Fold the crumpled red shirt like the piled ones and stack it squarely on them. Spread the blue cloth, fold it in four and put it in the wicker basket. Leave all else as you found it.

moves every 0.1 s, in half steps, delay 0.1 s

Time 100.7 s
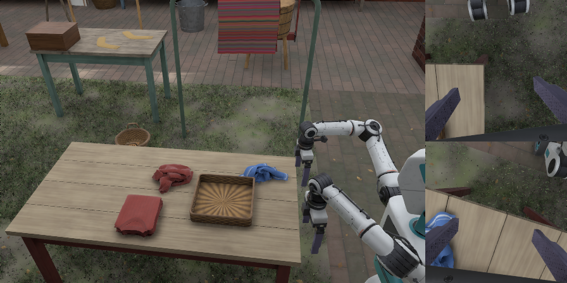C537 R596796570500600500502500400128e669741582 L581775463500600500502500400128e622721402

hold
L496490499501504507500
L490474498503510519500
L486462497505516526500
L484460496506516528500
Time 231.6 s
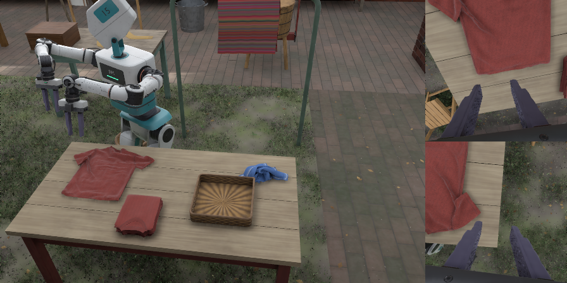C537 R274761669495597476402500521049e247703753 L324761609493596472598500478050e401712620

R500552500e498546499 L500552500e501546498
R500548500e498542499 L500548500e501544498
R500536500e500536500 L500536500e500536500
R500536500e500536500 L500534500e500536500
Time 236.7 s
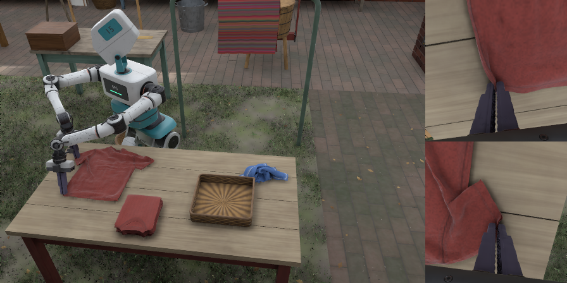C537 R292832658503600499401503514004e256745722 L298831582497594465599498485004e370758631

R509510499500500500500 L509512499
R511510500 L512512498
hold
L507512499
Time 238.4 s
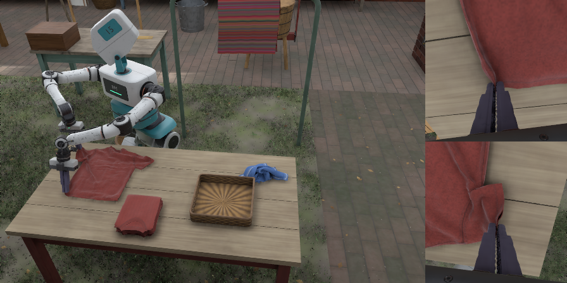C537 R300816661504600502401504514004e257738723 L302826581489594468599507485003e381756624

R549468491503500499500 L514488497503500510500
R554470489 L517488496503500510500
R560474490501500496500 L519490497504500510500
R565478489501500496500 L520492497504500510500
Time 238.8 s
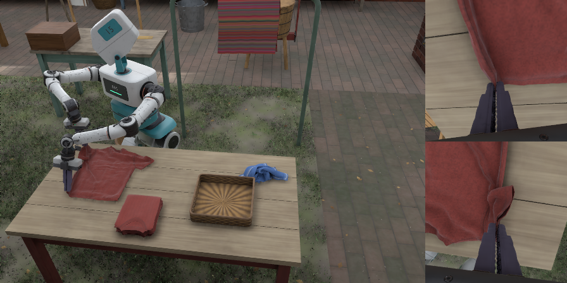C537 R311810659505600503401505514004e262734717 L305823580482594470598514485003e390756620

R566484490503500499500 L521494496503500510500
R569492489503500499500 L521496496502500512500
R572500488 L523500496504500512500
R570508487501500496500 L523502496504500510500
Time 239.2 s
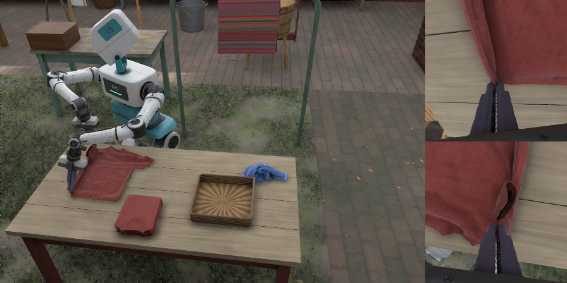C537 R328808656506600505401506514004e272733708 L311823579473592472596523486003e400757618

R569514489 L521502496503502510500
R565520489503500499500 L520504497502502512500
R560526490503500499500 L520508497504500512500
R555532492 L517510496504500510500
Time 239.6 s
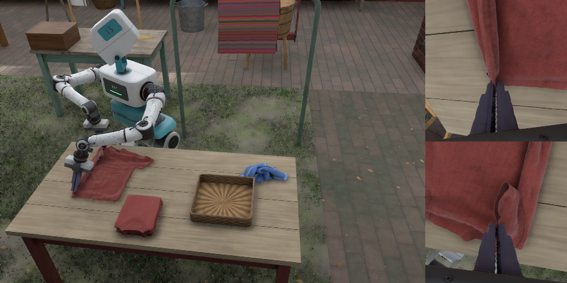C537 R341812654507599507401506515004e282736701 L315823579466590474594531486003e410759617

R549534491501500498500 L514510497503500510500
R542536491 L513510499503500510500e528504500
R537538493501500498500 L513510499503500510500e530502501
R532536496501500498500 L509510499501500509500
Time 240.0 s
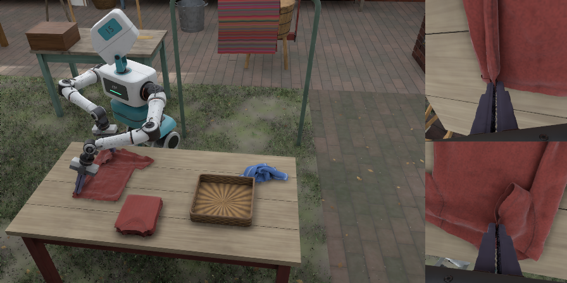C537 R351820652508599508401507515004e290741696 L318825578460588476591538486003e417760617

R526536495501500498500 L507512499501500507500
R519532495501500498500 L507510499501500507500
R516530498 L505508498502500505500
R509516499 L503504499
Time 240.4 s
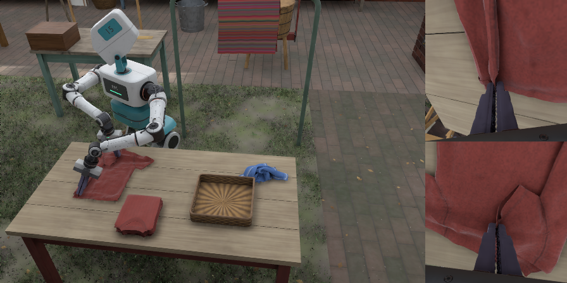C537 R355827651509599509401508515004e294746694 L319828578455586477589543487003e421762617

R502504501
R500500500
hold
L500500500499500502500
hold
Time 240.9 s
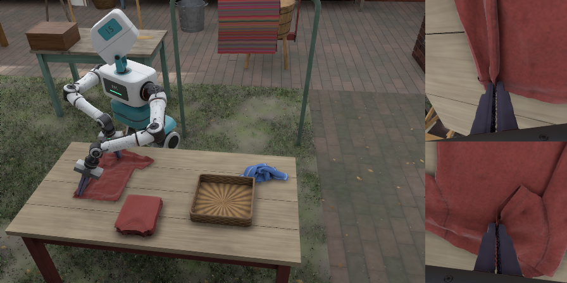C537 R356828651509599509401508515004e294746694 L320828578455586477589543487003e421762618

R502500501 L504502500500500500500
R504502500 L510504497
R507502499 L514504497
R507502499 L514502497
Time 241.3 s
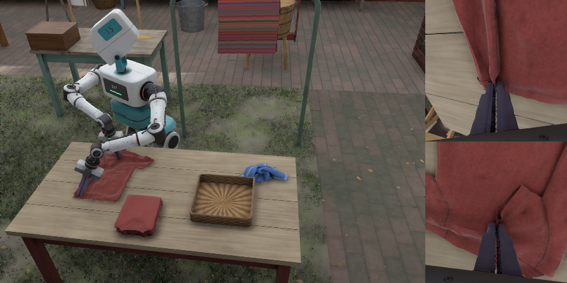C537 R357828651509599509401508515004e295746694 L321828578455586477589543487004e423762618

R504502500500500500514 L512502498500500500514
hold
hold
hold
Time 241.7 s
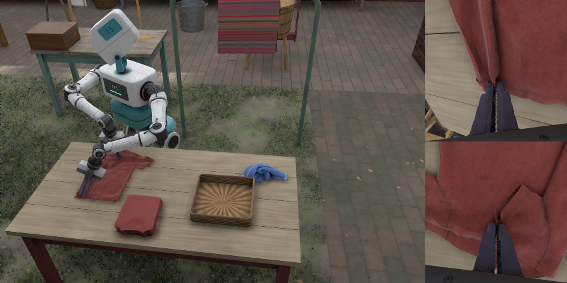C537 R357828651509599509401508515018e295746694 L323828577455586477589544487011e424762618

hold
hold
R504498500 L503500499
R510494497 L508496497
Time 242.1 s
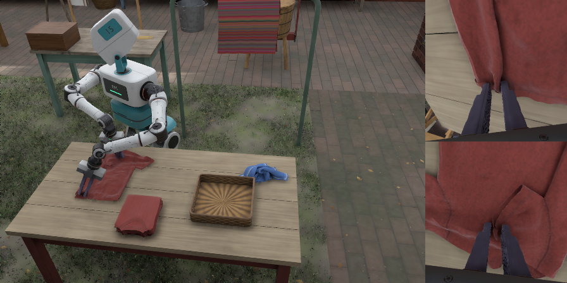C537 R357828651509599509401508515018e296746694 L323828577455586477589543487017e424762618

R512486498500500500503e508506497 L514490497
R511482500e505504498 L515484500500500500503
R504476500500500500507e503498499 L515478500500500500507
R498468499 L517470500
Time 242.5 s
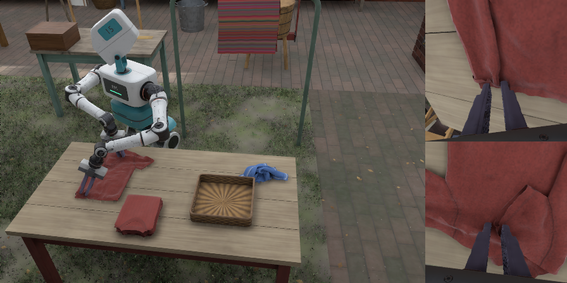C537 R359824651509599509401508515018e297747693 L326825577455586477589544487018e427761618

R493462501500500500512 L519464501500500500512
R488454502 L521458502
R482452501497502501500 L519454506500502496500
R477450504494506504500 L520454508500506489500
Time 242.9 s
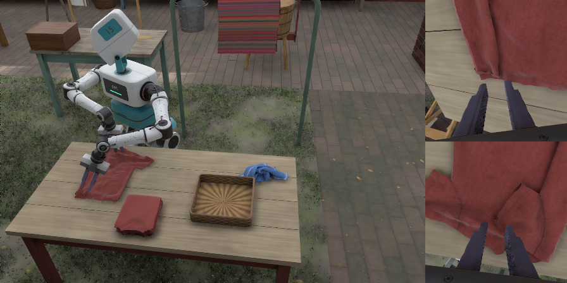C537 R356813651509599507402507516030e294741695 L331815578456587477590541486030e431758619

R466450504489508506504 L517452516497508486504
R456450502486508507500 L519452523496508483500e497466497
R445450502488508508500 L518452531496508483503
R438448503489508506500 L517452537498508484500
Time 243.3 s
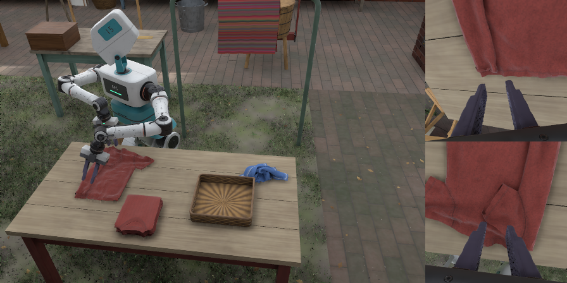C537 R347803652504600498402504521034e286732700 L335805582464590476593532480037e431751619

R430448502489508506504 L517452543498508484500
R423450504490510509500 L516450547498508484500
R421452505491508507500 L516452547498508484503
R421452503489506506500 L516456547497506486500
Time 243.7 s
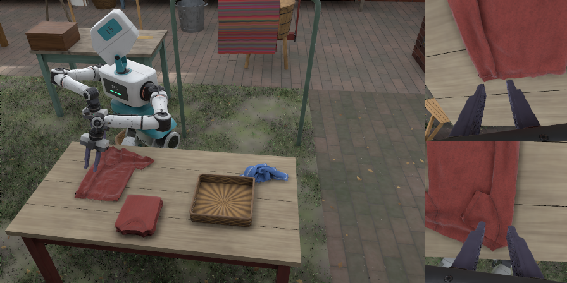C537 R329791653498599488404501527038e275725709 L339793594475594476594519473040e430745618

R439464501491506505500 L511466537498504488500
R471484501 L504484517
R494498500502500501503
R500502500502500501500
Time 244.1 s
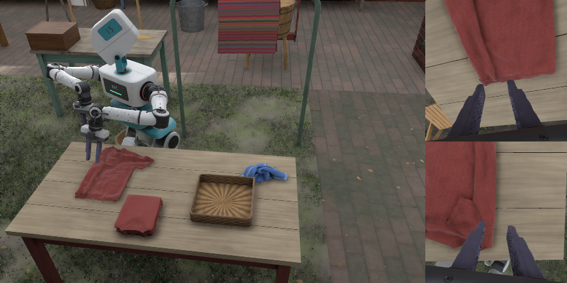C537 R323787653496599485404501529038e271723714 L340790597478594476595515471040e428743618

hold
hold
hold
hold
hold
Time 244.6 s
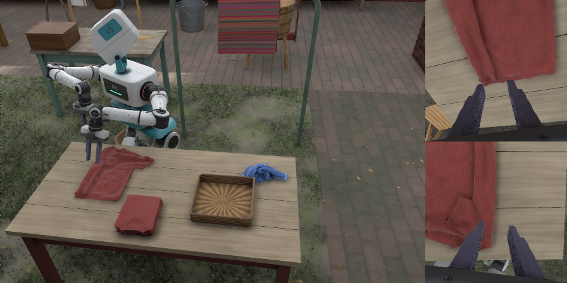C537 R323787653496599486404500529041e271723714 L340790597478595476595515471040e428743618

B500500503
B499500511
B499500523
R503500499 L504500501 B498500536
B498500547
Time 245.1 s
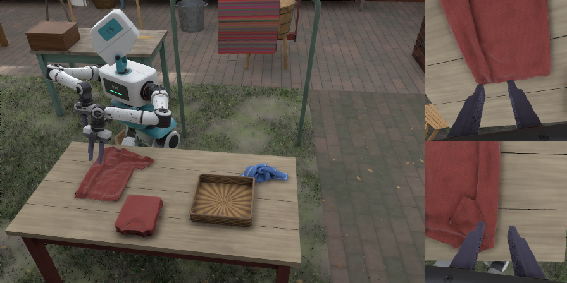C537 R329787650497599485403500523041e273723707 L350790596480595475596515478040e437743623

B497500556
L503500499 B497500563
R502500501 B497500569
B496499573
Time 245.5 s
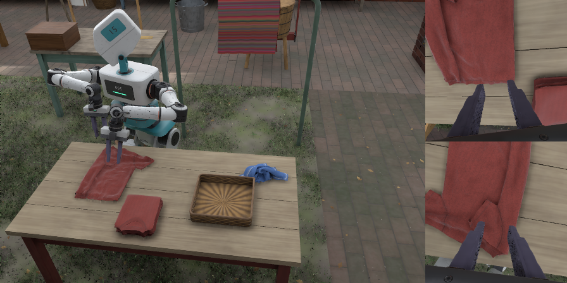C537 R348787644500599485400500504041e282723690 L379790595485594471599515497040e459743638

B496499575
R500498500 B496500575
B497500573
L500500500 B497500569
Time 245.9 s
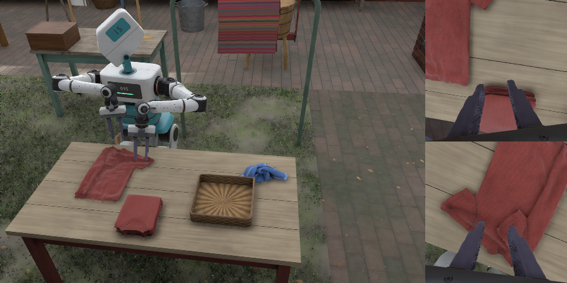C537 R372787642503599486402500481041e297723672 L413790601491594468597515519040e481743662

B497500563
B497500555
B498500546
L498500499 B498500535
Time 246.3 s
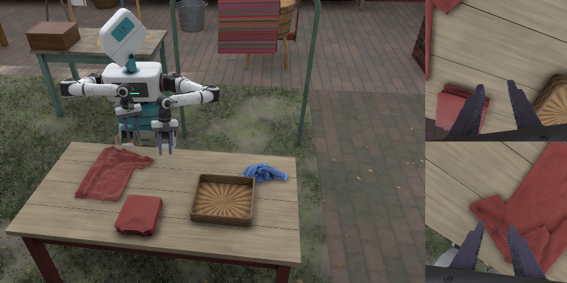C537 R388787644505599486406500466041e311723660 L436790610496594467593515534040e494743683

R498500499 B499500523
L498500499 B499500511
R496500499 L496500499
hold
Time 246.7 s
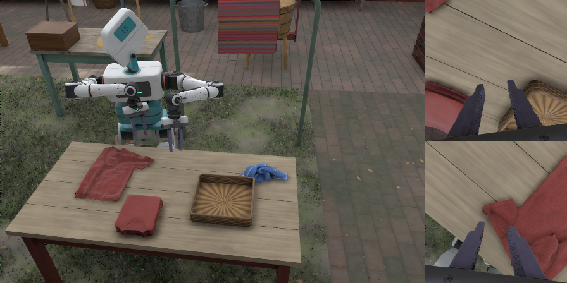C537 R394787646506599486408500460041e315723658 L443790615499594467591515540040e496743688

hold
hold
R485498479496504499500 L495500513503504499500
R468496457494508498500 L487498527506508496500
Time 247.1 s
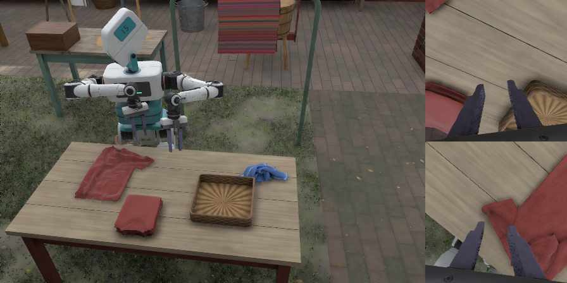C537 R393787645506599486408500461041e313723658 L443790615499595468591515539040e496743688

R460496445493510497500 L480498535509512495500
R459496441490512498500 L474500537509514495497
R457496435490512498500 L471500540509514495500
R456498433490514498500 L468498543510514496500
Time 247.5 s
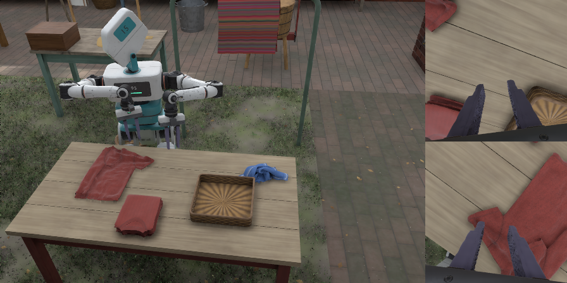C537 R383786631507597478405500469041e305723659 L437790624500596474595508530040e495742687

R457500429488516497500 L462498545512514496500
R462498429488514497500 L458500546511516494500
R466498428488514497500 L453500548511516494500
R468500429488516497500 L450500549513516494497
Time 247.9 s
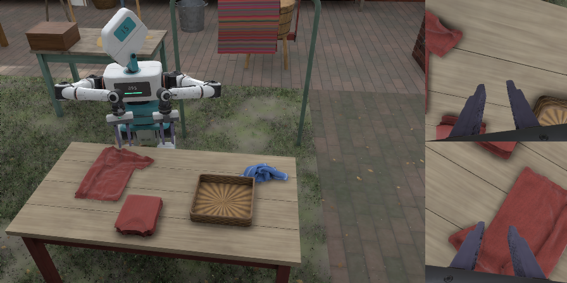C537 R375786615506595470402500480041e299725659 L428790634501598482598502519037e491740682

R474502431488518497500 L448502548512518496500e473486476
R478504431489518500500 L443506546511518500500e474486479
R481510434489518500500 L438510546510518502500e467494474
R484514438489518500500 L435512545509518499500
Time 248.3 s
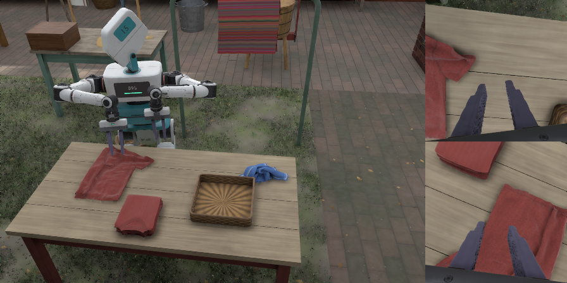C537 R369787600502592462400499494041e300727658 L416791645501599490600500506034e484738677

R485518440489516500500 L431514543509518499500
R486518445491516501500 L431516539508516501497
R490518451492516499500 L432518535508514501500
R494520455492514499500 L435518534508514501496
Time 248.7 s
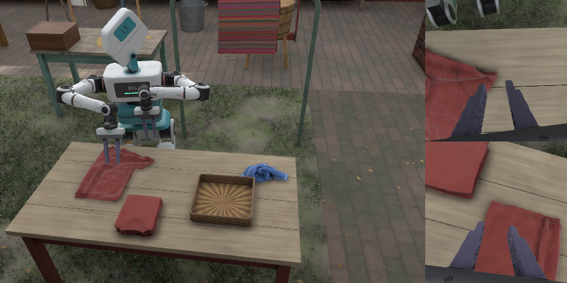C537 R366791588497590456400500507041e304730656 L401794654501600496600499493034e473738669

R495518459491512501500 L440516532508514501500
R498516467494510500500 L448514527506510502500
R499510480496506500500 L470508516504506501500
L490504504
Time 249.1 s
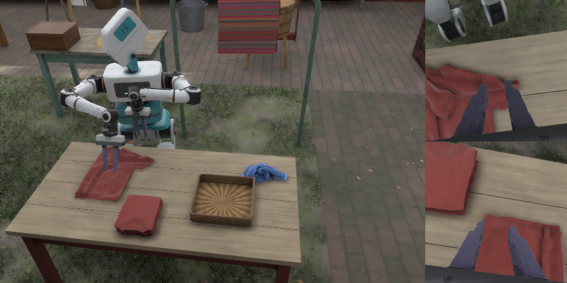C537 R365795581493588453401500514041e308733655 L390797659500600500599500486030e464739665

hold
hold
hold
hold
L476524501
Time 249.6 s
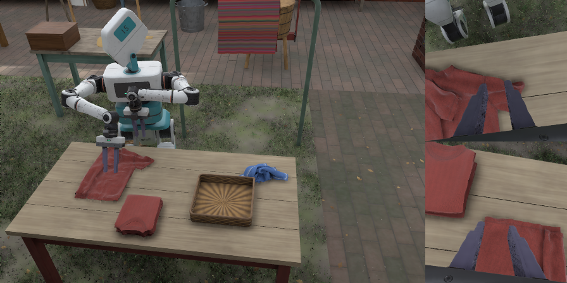C537 R365795581493588452401500514041e308733655 L390797659500600500599500485030e464740665

L452550502
L444562501
L445564502e448522484
L454564501
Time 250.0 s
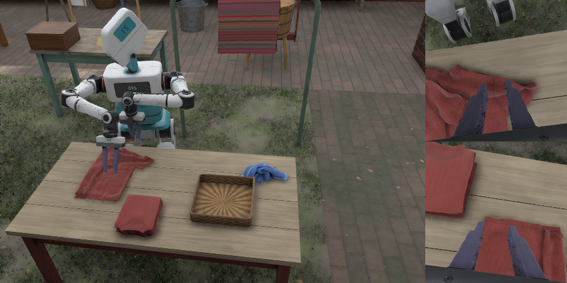C537 R365795581493588452401500514041e308732655 L379810660501600501599499485030e453745661

L465562501
L478558500
L492554499
L499548497
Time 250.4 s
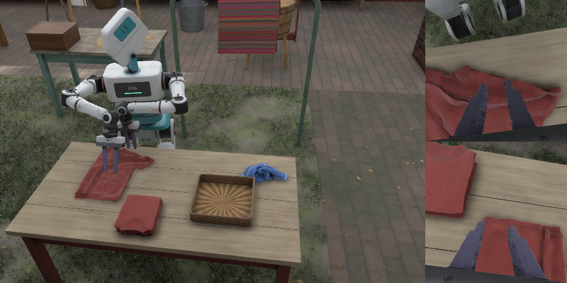C537 R365795581493588452401500514041e308732655 L373823660501600500599500485030e448752659

L501540498
L501532498
L501524498
L500518500
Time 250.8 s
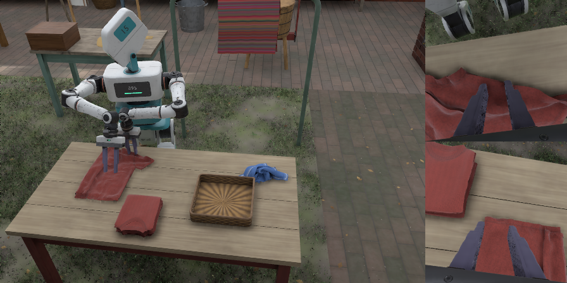C537 R365795581493588452401500514041e308732655 L373830660500600500599500485030e448756660

L500512500
L501506507
L503504514
L505504519
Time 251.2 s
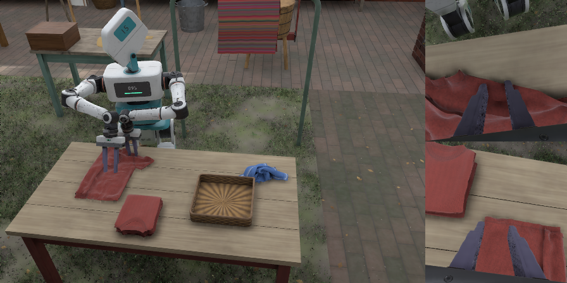C537 R365795581493588452401500514041e308732655 L374832660500600500599500485030e448756660

L505504519
L505504519
L505502519
L506488513
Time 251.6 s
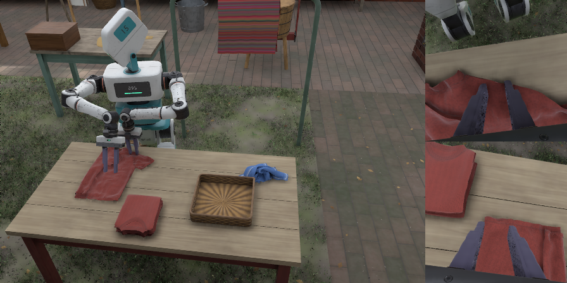C537 R365795581493588452401500514041e308733655 L374832664500600500599500485030e449757660

L504474506
L506462500
L510458496500500500503
Re500500500 L516458493e518470503
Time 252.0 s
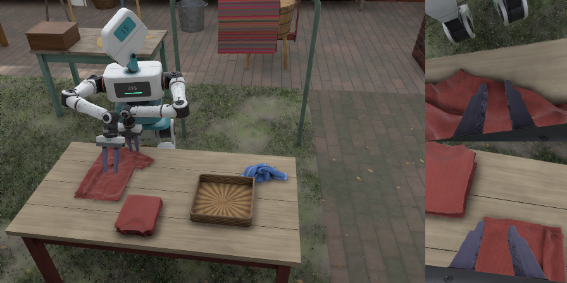C537 R365795581493588452401500514041e308733655 L376824665500600500599500485030e451753660

L523460490500500500507
L535460482
L549464474500500500510
L561468471
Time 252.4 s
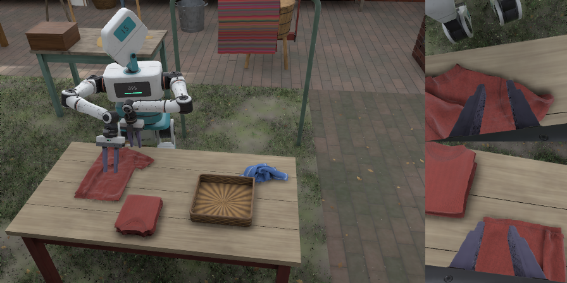C537 R365795581493588452401500514041e308733655 L384816661499600500599501485040e459748662

L567470467501500498500
L565476468
L557482471
L535490482
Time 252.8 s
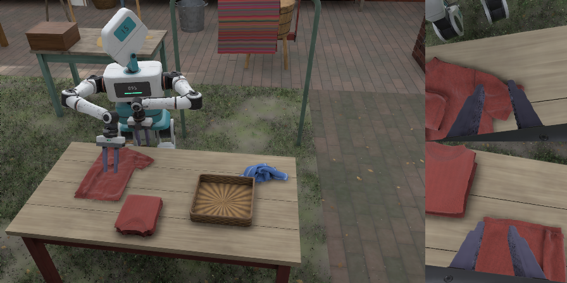C537 R365795581493588452401500514041e308733655 L396811655500600500599500485040e472746667

L511496494500500500503
R500500500
hold
hold
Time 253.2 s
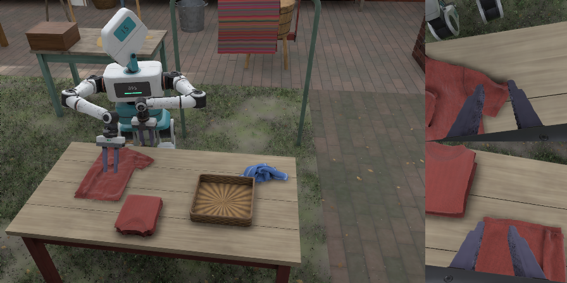C537 R366795581493588452401500514041e308733655 L399810653499600500599501485043e473746668

hold
hold
R504522491 L503512486
R510542480502500501500 L507522473500500500503
R512554475 L509528467501500503500
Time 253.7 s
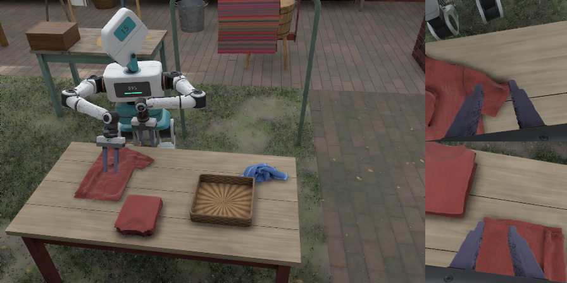C537 R366798579493588453401500514041e311735654 L399811651500600500599500485043e473747668

R512556477501500503500 L509530467
R509558478501500503500 L507530471499500502500
R506558479 L506532474499500502500
R504556480502500501500 L504534480
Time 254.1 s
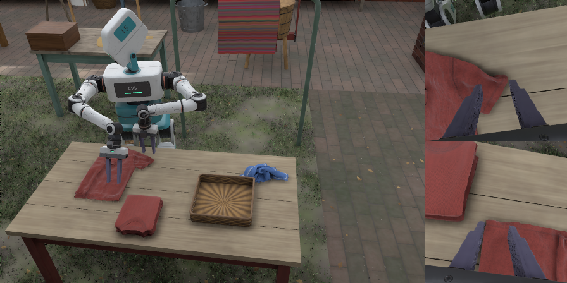C537 R368812574491588454401498515041e318743653 L401819644498600501599502485046e473751668

R502556484 L501536487499500502500e500510500
R500556483 L499536491
R500554485 L500534494
R500544489 L500530496
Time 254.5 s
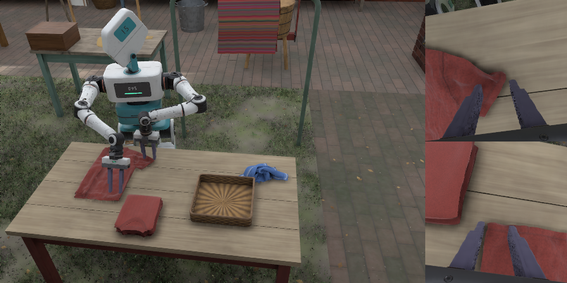C537 R369824570491589455401497515041e323751653 L401827641497600501599503485046e473754668

R500534496 L499526497
R497524497 L498522499
R498518499 L500516500
R500512500 L500512500
